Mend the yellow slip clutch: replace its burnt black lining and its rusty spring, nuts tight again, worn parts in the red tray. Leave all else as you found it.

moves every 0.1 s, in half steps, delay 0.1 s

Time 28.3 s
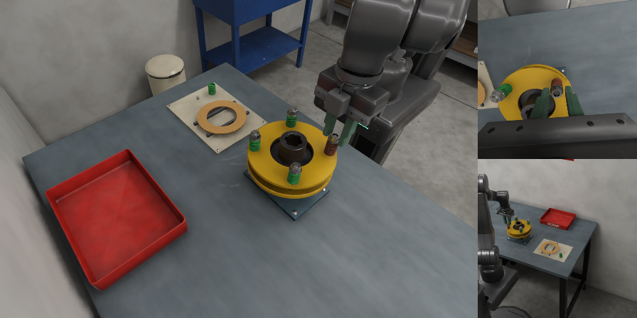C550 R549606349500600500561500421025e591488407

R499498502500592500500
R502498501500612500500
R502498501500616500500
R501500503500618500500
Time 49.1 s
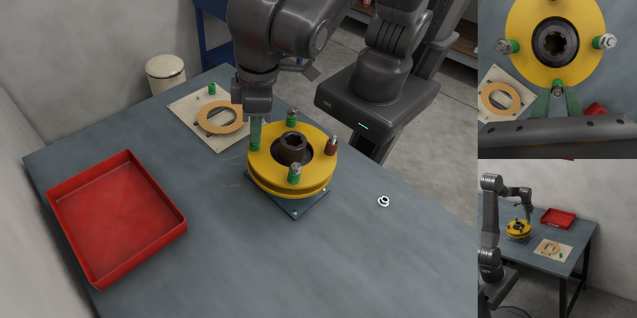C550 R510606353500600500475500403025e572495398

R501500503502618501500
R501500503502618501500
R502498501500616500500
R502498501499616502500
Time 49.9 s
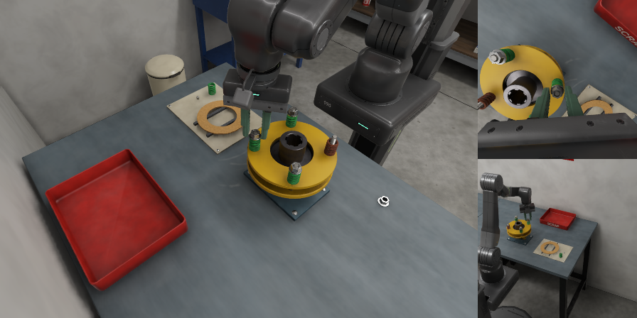C550 R510606353500600500405500532025e572495397

R501500503500616500500
R502498501500616500500
R502498501500618500500
R502498501500618500500
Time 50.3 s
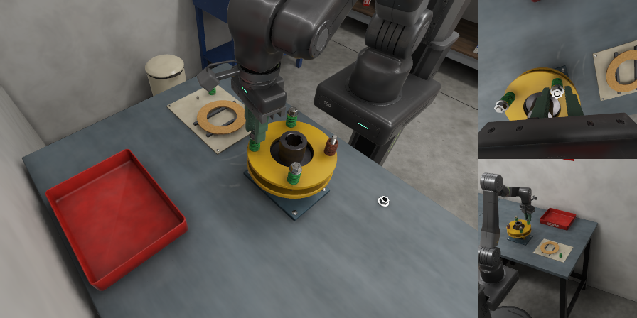C550 R510606353500600500473500596025e572495397

R501498503500616500500
R501498503500616500500
R502500501500616500500
R502500501499616502500
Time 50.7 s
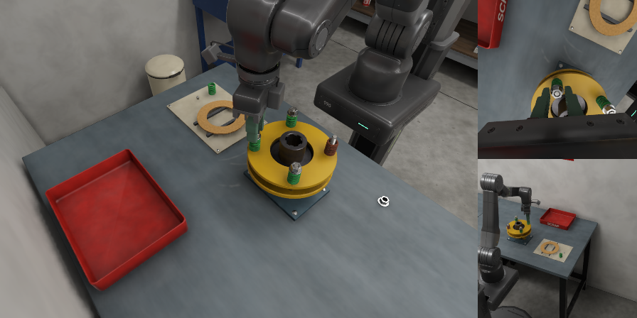C550 R510606353501600500547499588025e572495397

R502498501499618502500
R503498504500618500500
R501498503500616500500
R502498501500608500483
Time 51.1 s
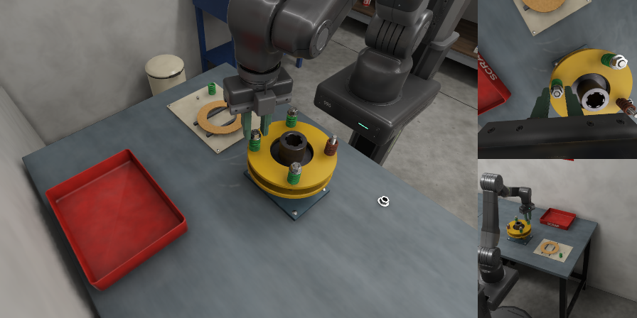C550 R510607353500600500598500520025e572495398

R502498501500568500500
R502498501500526500500
hold
hold
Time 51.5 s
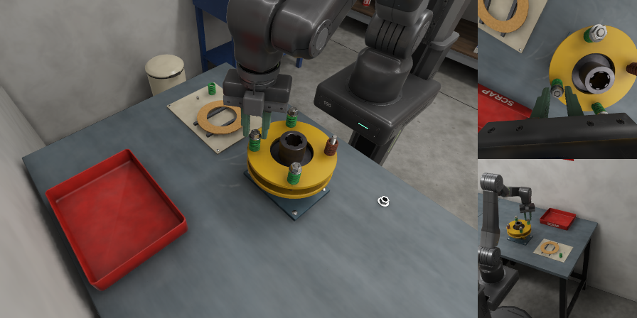C550 R510606353500600500598500479019e572495397

hold
R501500503500492500500
R501500503500450500500
R501500503500408500500
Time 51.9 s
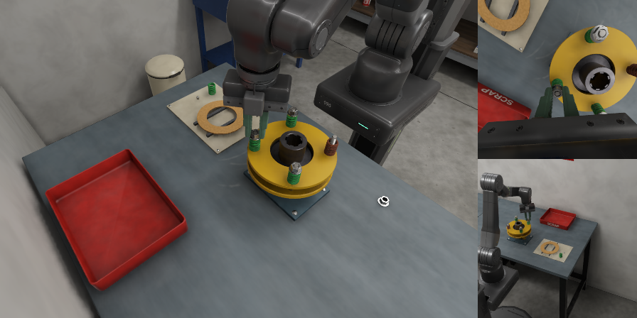C550 R510606353500600500600500494016e572495397

R501500503500388500500
R501500503500384500500
R501500503500382500500
R501500503500382500500
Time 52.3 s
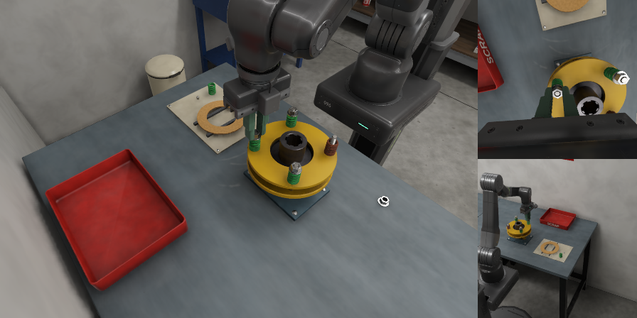C550 R510606353500600500570500571016e572495397

R501500503500384500500
R501500503500384500500
R501500503500382500500
R501500503500382500500
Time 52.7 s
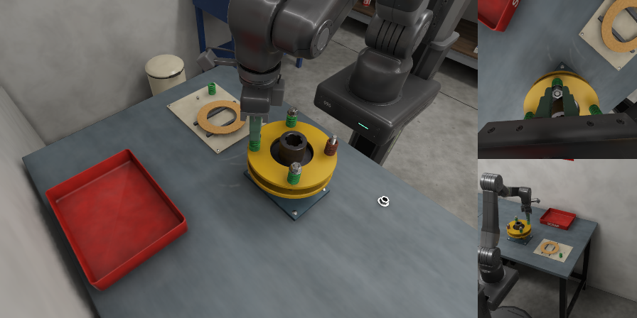C550 R510606353500600500502500600016e572495398

R501500503500384500500
R501500503500384500500
R501500503500384500500
R501500503500384500500
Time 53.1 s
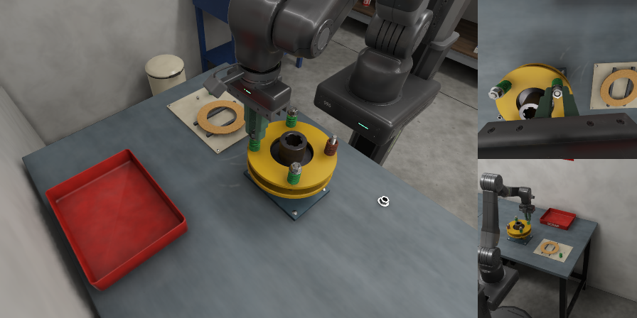C550 R510606353500600500418500557016e572495398

R501500503500382500500
R501500503500382500500
R501500503500384500500
R501500503500384500500
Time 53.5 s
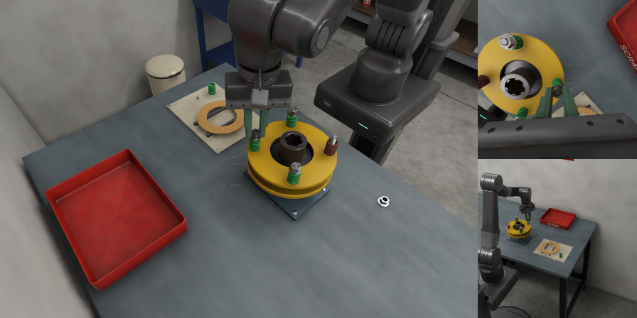C550 R510606353500600500401500484016e572495398

R501500503500382500500
R501500503500382500500
R501500503500384500500
R501500503500384500500
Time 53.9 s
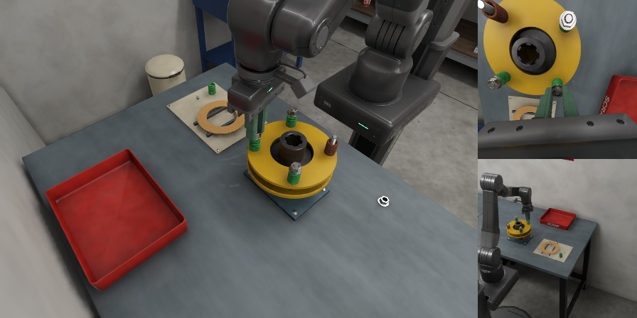C550 R510606353500600499449500414016e572495398

R501500503500382500500
R501500503500390500510
R501500503500432500509
R501500503500476500500
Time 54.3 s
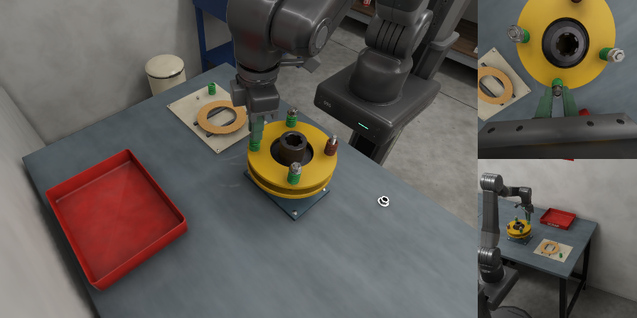C550 R510606353500600500527500404016e572495398

hold
hold
R502498501
R502498501500508500500
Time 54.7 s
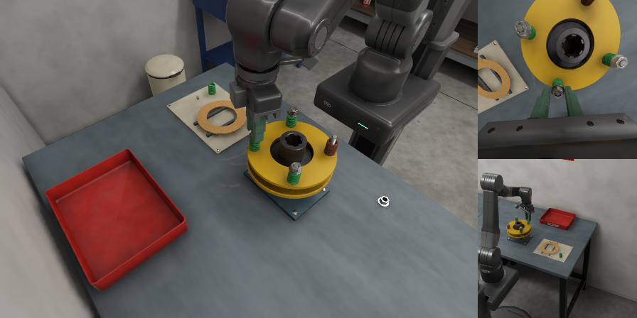C550 R510606353500600500531500405025e572495398

R502498501500548500500
R502498501500592500500
R502498501500612500500
R502498501502616501500
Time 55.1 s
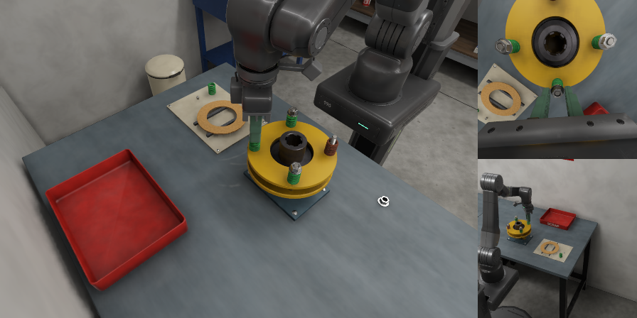C550 R510606353500600500475500403025e572495398

R501498503502618501500
R501500503500618500500
R503500504499616502500
R504498502500616500500
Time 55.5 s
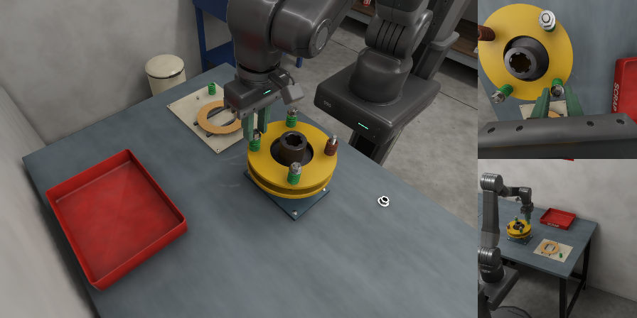C550 R510606353500600500410500457025e572495398

R502498501500616500500
R499498502500618500500
R501498503500618500500
R502498501500616500500
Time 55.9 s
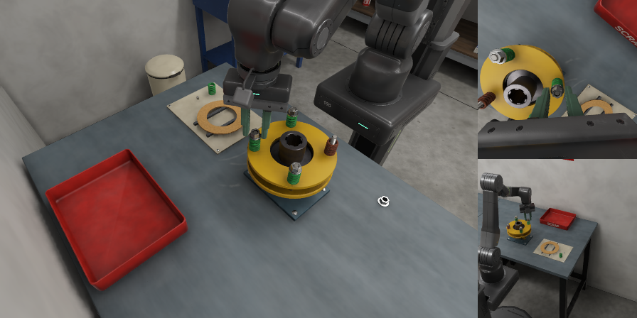C550 R510606353500600500405500532025e572495398

R502500501500616500500
R502500501500616500500
R501498503500616500500
R501498503500618500500
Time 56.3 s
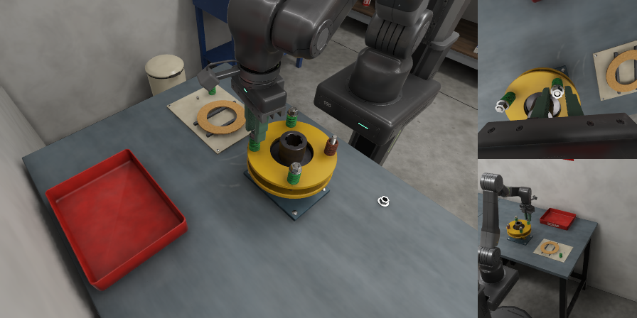C550 R510606353500600500463500593025e572495398

R502498501500618500500
R502498501500616500500
R502498501500616500500
R501500503500618500500
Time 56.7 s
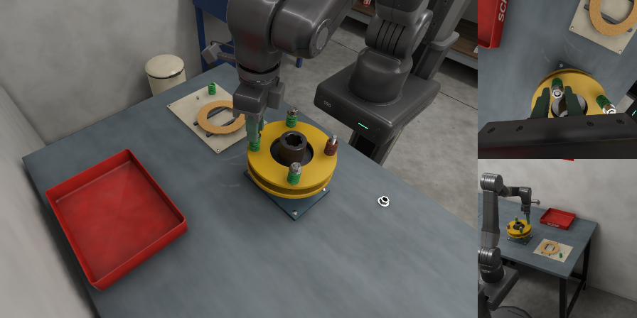C550 R510606353500600500547499588025e572495398

R501500503500618500500
R503498504499616502500
R504498502499616502500
R502498501500608500483
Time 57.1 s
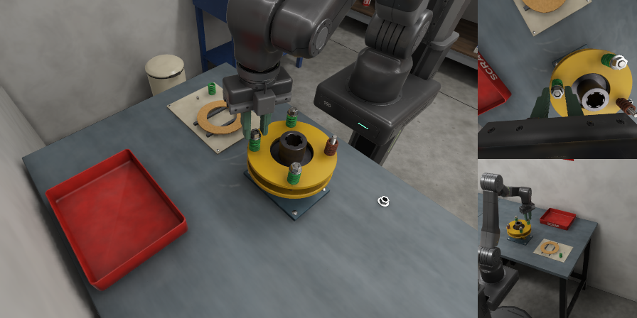C550 R510606353500600500598500520025e572495398

R500498500500568500500
R501498503500526500500
hold
hold
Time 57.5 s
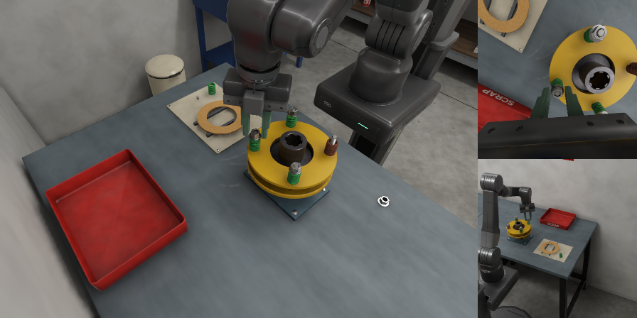C550 R510606353500600500598500479021e572495398

R502500501
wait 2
R502500501500450500500
R502500501500402500500
R502500501500384500500
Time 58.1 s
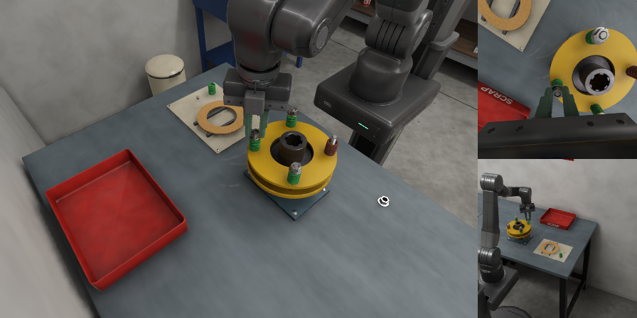C550 R510606353500600500600500504016e572495398

R502500501500384500500
R502500501500384500500
R504500502500384500500
R504500502500384500500
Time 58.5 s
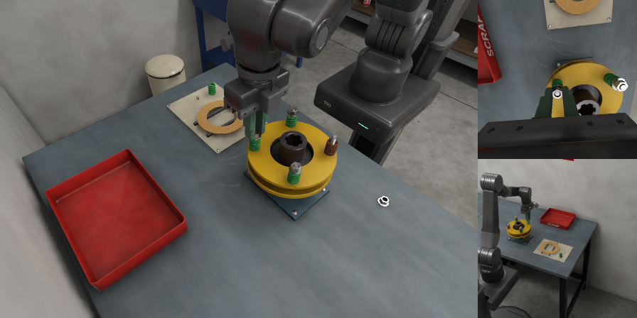C550 R510606353500600500570500571016e572495398

R504500502500382500500
R504500502500382500500
R504500502500384500500
R504500502500384500500
